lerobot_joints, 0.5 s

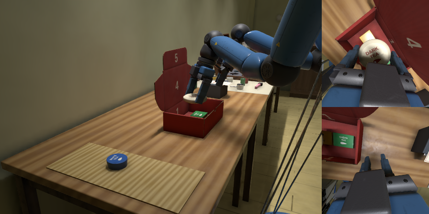R joints -3 -10 124 -1 -94 -18, 435 -200 139, 34 0 -94, 33 -94 12, 32. L joints -38 13 95 -21 -103 77, 473 6 118, 24 24 -94, 70 -71 0, 91. Torso joints 712. Base. Camera 119 913 396, 46 -83 -31, -88 -48 -2
{"right_j1.pos": -3.1, "right_j2.pos": -9.9, "right_j3.pos": 124.0, "right_j4.pos": -0.9, "right_j5.pos": -94.2, "right_j6.pos": -17.8, "right_grip.pos": 34, "left_j1.pos": -37.9, "left_j2.pos": 12.5, "left_j3.pos": 94.5, "left_j4.pos": -20.6, "left_j5.pos": -103.5, "left_j6.pos": 77.2, "left_grip.pos": 97, "t1.pos": 712.0, "forward.pos": 0.0, "left.pos": 0.0, "turn_left.pos": 0.0}

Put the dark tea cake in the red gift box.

{"right_j1.pos": -3.1, "right_j2.pos": -9.9, "right_j3.pos": 124.1, "right_j4.pos": -0.9, "right_j5.pos": -94.2, "right_j6.pos": -17.8, "right_grip.pos": 34, "left_j1.pos": -43.4, "left_j2.pos": 19.3, "left_j3.pos": 74.9, "left_j4.pos": -19.7, "left_j5.pos": -93.4, "left_j6.pos": 87.2, "left_grip.pos": 94, "t1.pos": 712.1, "forward.pos": -0.1, "left.pos": -0.2, "turn_left.pos": 0.0}
